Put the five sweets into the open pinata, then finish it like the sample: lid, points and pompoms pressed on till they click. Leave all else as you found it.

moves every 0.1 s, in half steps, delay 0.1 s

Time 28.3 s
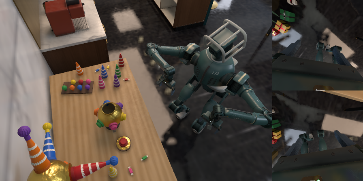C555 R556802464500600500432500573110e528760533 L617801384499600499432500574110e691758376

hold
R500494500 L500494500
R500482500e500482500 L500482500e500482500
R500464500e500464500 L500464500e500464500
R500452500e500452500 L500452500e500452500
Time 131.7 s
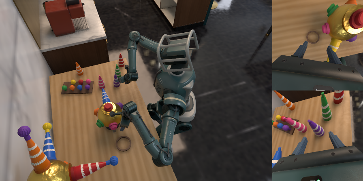C555 R465805493453570554583514555074e495733535 L475771376474597503513501599066e530749319

R486540491537502501500e477514397
R487528494527502502500e487510428
R492516497515502500500
R497508499508500499500
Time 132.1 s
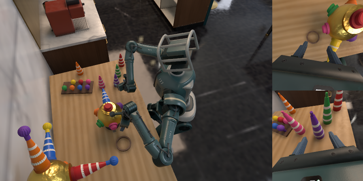C555 R462813491454554570584501554074e489737514 L475771376474597503513501599066e530749319

R500504500
R500500500500500500500
hold
R499502503
R492510514
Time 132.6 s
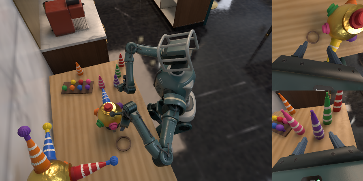C555 R462813491454553571584500554074e489738512 L475771376474597503513501599066e530749319

R485518527
R476528542
R470536550
R467540554
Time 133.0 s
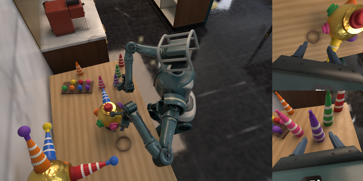C555 R458818498454553571584500554074e489740515 L475771376474597503513500599066e530749319

R468538551
R477528539
R486518525
R494508511
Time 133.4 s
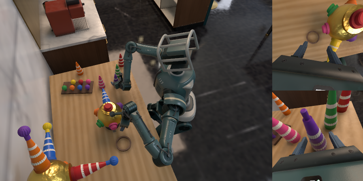C555 R452824507454553571584500554074e489743521 L475771376474597503513500599066e530749319

R497502503
hold
R499500498498500501469
hold
R500500500
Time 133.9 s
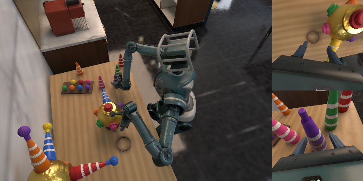C555 R452825508454553571584500554071e489744521 L475771376474597503513500599066e530749319

hold
hold
hold
hold
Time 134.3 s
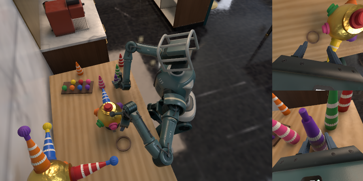C555 R452825508454554571584501554046e489744522 L475771376474597503513500599066e530749319

hold
R500482500
R501462497
R503440492494502502500
R509430484486504508500
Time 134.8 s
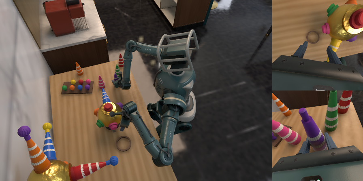C555 R452822507454554571584501554046e489741522 L475771376474597503513501599066e530749319

R518438469471508514500
R527458455460512518500
R532476445454514520500
R532488440452516521500
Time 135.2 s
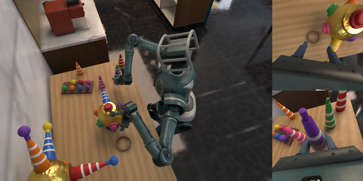C555 R455810501452562562586517548046e493732528 L475771376474597503513500599066e530749319

R534492439452518519500
R536496439450518515500
R536498439451518513500
R535498437451520513500
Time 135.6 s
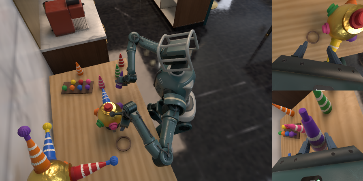C555 R463807489450574544586542527046e494733533 L475771376474597503513500599066e530749319

R535498437451520513500
R535500437451520511500
R534500438451522506500
R533500436450522504500
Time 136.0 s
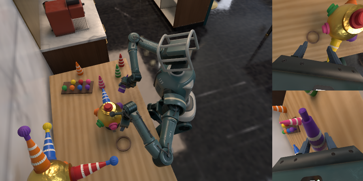C555 R470807476448582523584554498046e494738535 L475771376474597503513500599066e530749319

R532500434450522504500e495526498
R532500434449522503500
R530500433451522500500
R525500432452522499500
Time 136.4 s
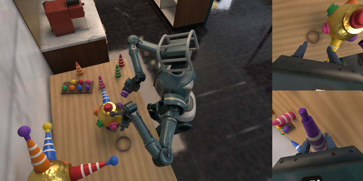C555 R477807463448585501580549466046e492743534 L475772376474597503513500599066e530750319

R518500435454520499500
R507498441458518497500
R498498458469512497500
R494500474481508497500
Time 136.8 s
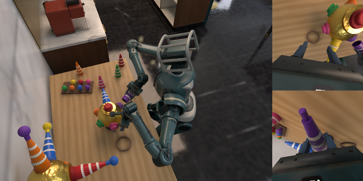C555 R481807449448583481574533441046e491752532 L475771376474597503513500599066e530749319

R496500489491504499500
hold
hold
hold
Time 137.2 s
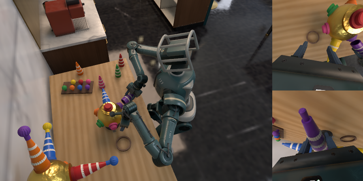C555 R480807446448582476572526435046e491755532 L475771376474597503513501599066e530749319

R497502497
R493502492
R488502485500498500500
R485500482
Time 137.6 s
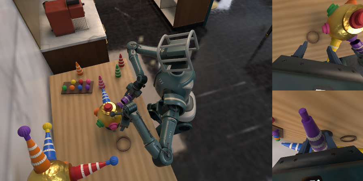C555 R479807445448582476572526435047e491755532 L475771376474597503513501599066e530749319

R485500482
R485500484498500501500
R485500484
R485500484
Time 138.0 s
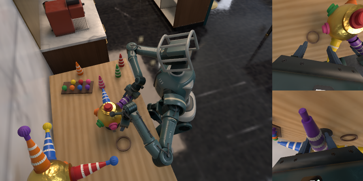C555 R476807441448582475572526436047e490755529 L475771376474597503513501599066e530749319

R488500485
R488500485
R488500485
R486500486
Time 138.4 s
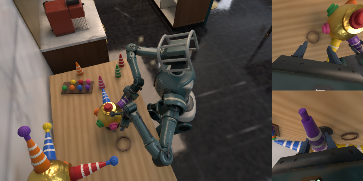C555 R474807438448582475572526436047e489756527 L475771376474597503513501599066e530749319

R485498484e497492486
R479498480
R479498478
R478500476
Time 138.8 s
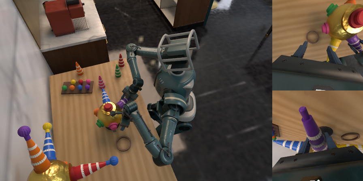C555 R473807437449583476572526436047e489755525 L476771377474597503513501599066e530749320

hold
R479498478
hold
hold
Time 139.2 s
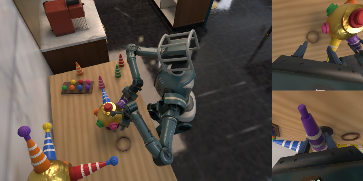C555 R473807437449583477572526436047e489755524 L476771377474597503513501599066e530749319

R485498484497498503500
R492500490498498501500
R495500493
R499500496500500500500
R500500500
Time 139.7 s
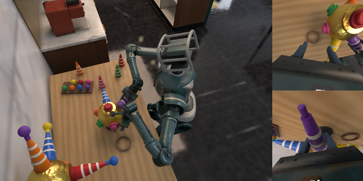C555 R473807437449583476572526436047e489755524 L475771376474597503513501599066e530749319

R502500499
R503500501
hold
hold
R503500501500500500518
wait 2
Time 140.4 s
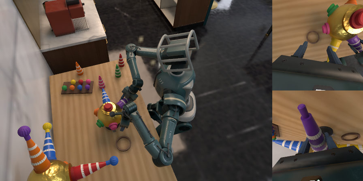C555 R473807437449583477572526436047e489755524 L475771376474597503513500599066e530749319

hold
hold
hold
hold
hold
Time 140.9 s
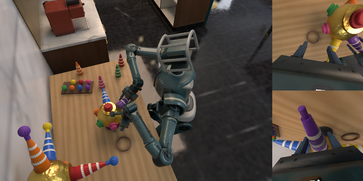C555 R473807437449583477572526436065e489755524 L475771376474597503513501599066e530749319

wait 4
R503494503
R513480506
R524456512500498500500 L499494509501500502508
R537432522502498499500 L499486524501500504500
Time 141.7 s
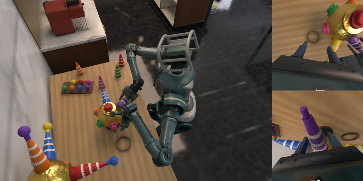C555 R474806438449583477572526436065e489754525 L475771376474597503513500599066e530749319

R538416537506492500500 L496476551501502508500
R533414552513484499500 L493468580503502512500
R526418567522476500500 L491468602503502514500
R522422577526470501500 L491474613502502516500
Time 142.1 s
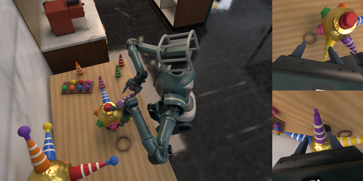C555 R481790445450584477576529441065e491744531 L474767386469595504514500599074e522745322

R519428583528466500500 L491484615502502516500e414448561
R517434588527464498500 L491492615504502516500e420448570
R517440594527464498500 L489502614504502516500
R515446599525464499500 L489510614505502517500
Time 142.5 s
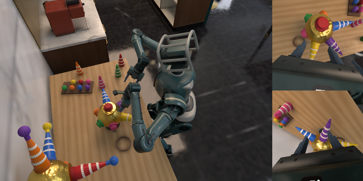C555 R486775462455587482586538467065e500735546 L472763409459591506515500599074e504735335

R514454602525464499500 L487516615505502517500
R515460604526464496500 L486522613504502516500
R515468606526464496500 L485528611504502516500e443480606
R515474610524462495500 L484534607502502516500e450486608
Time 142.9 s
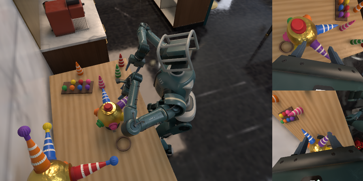C555 R489765483460591487591540497065e514734563 L470766433448585509516499599074e488729354

R514482613524462495500 L481540606503502518500e457496609
R514490613524462495500 L481546604505502517500e465508608
R513500611524462495500 L477552599505502517500e472516603
R514506613523462493500 L473558596502502516500
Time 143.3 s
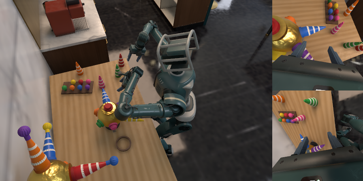C555 R492761505465593493589536528065e531739576 L466774456439578512518499598074e479727377

R514516613523462493500 L469562591502502516500
R515526610521460494500 L468566588503502518500
R514532602521462494500 L461570582505502517500
R512538592519466493500 L454572576505502517500e498542572
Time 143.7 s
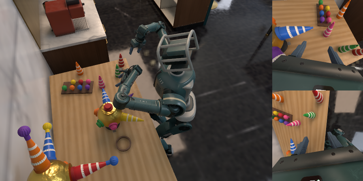C555 R494764528470595498579525556065e549747584 L460786475430570514519499598074e475734398

R508536570515472494500 L446576566502502516500
R506530547511480496500 L440576560502502516500
R503518525507488497500 L432574550502502516500
L427566537502502516500e505550535
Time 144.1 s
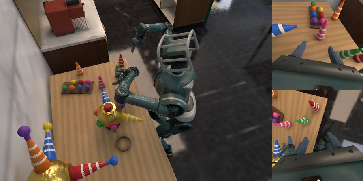C555 R496771544474597503566516573065e563751585 L450802491423561516520500598074e475744413

L434552524503502514500e504538522
L451534513502500510500e503528514
L471518503e501514504
L487506499
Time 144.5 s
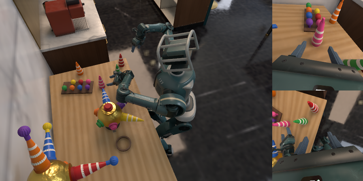C555 R496772545475597504565514575065e563751585 L438813497417553518521500598074e476753419

hold
hold
hold
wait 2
L497500497
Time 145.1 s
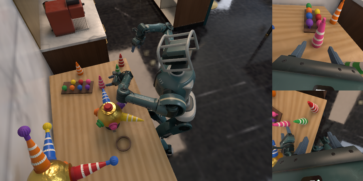C555 R496772545475597504565514575065e563751585 L437814497417553517521500598074e476753419

hold
hold
hold
L491504504
L479510506
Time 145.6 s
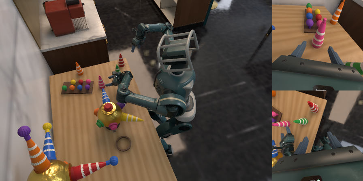C555 R496772545475597504565514575065e563751585 L436814497417553517521500598074e476753419

L464518512500502500500
L455524516
L448528516
L449530513e509522518
